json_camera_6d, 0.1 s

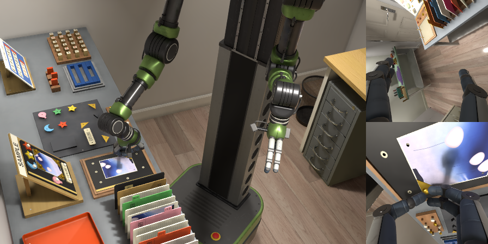R -223 124 1930, -15 54 83, -97 6 -21, 1, tips 0 -10 129, 12 11 131, -12 6 130. L 269 142 1491, -21 97 -11, 7 13 99, 126, tips 0 75 145, 12 -74 147, -12 -74 147. Base. Camera 1434, 8 -73 -68
{"right": {"position": [-0.223, 0.124, 1.930], "rotation": [0.166, 0.841, -0.514, -0.975, 0.062, -0.214], "gripper": 0.001, "thumb": [0.000, -0.010, 0.129], "index": [0.012, 0.011, 0.131], "middle": [-0.012, 0.006, 0.130]}, "left": {"position": [0.269, 0.142, 1.491], "rotation": [-0.976, -0.195, 0.098, 0.073, 0.130, 0.989], "gripper": 0.126, "thumb": [0.000, 0.075, 0.145], "index": [0.012, -0.074, 0.147], "middle": [-0.012, -0.074, 0.147]}, "base": [0.000, 0.000, 0.000]}

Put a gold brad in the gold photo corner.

{"right": {"position": [-0.222, 0.127, 1.933], "rotation": [0.167, 0.842, -0.514, -0.975, 0.063, -0.214], "gripper": 0.000, "thumb": [0.000, -0.008, 0.128], "index": [0.012, 0.007, 0.130], "middle": [-0.012, 0.006, 0.130]}, "left": {"position": [0.268, 0.142, 1.491], "rotation": [-0.976, -0.195, 0.098, 0.074, 0.130, 0.989], "gripper": 0.126, "thumb": [0.000, 0.075, 0.145], "index": [0.012, -0.074, 0.147], "middle": [-0.012, -0.074, 0.147]}, "base": [0.000, 0.000, 0.000]}
